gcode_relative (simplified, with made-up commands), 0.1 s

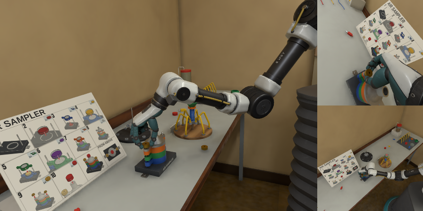R 579 -340 115, 0 0 -100, 96 -27 0, 20, tips 15 29 124, 24 63 126, 7 64 125, -10 43 56, -22 42 51. Base. Camera 796 371 461, -35 -90 -28, -92 38 -7

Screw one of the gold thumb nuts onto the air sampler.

G91 G1 X-0.1 Y0.4 Z0.1 A0.1 B-0.1 C-5.4 S4.7
M100 (thumb) -1.0 -7.0 2.0
M100 (index) 0.5 4.5 1.5
M100 (middle) 0.4 3.1 1.0
